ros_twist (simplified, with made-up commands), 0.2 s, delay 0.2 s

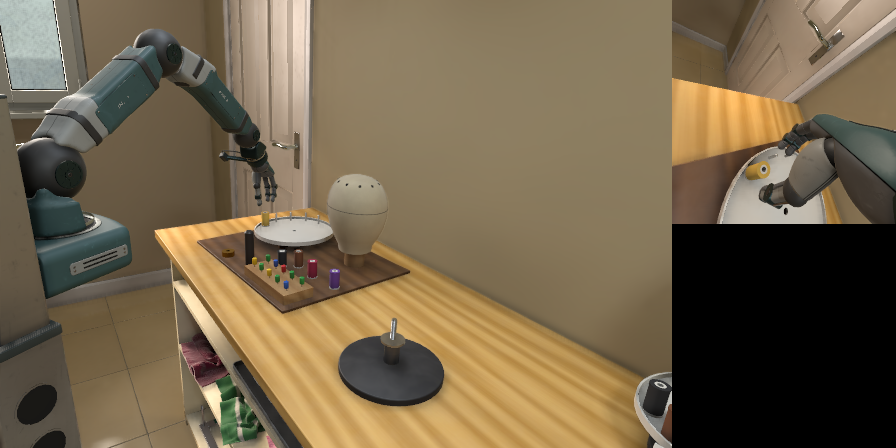R 723 10 922, -6 -11 -99, 99 14 -7, 57, tips 15 11 125, 24 82 125, 6 83 125. Camera -417 -800 1308, 85 42 -32, 45 -89 3

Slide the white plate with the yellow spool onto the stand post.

twist: {linear: {x: -0.003, y: 0.008, z: 0.016}, angular: {x: -0.27, y: 0.22, z: 0.54}}
gripper: {position: 0.057}
thumb: {thumb_x: 0.000, thumb_y: 0.000, thumb_z: 0.000}
index: {index_x: 0.000, index_y: 0.000, index_z: 0.000}
middle: {middle_x: 0.000, middle_y: 0.000, middle_z: 0.000}
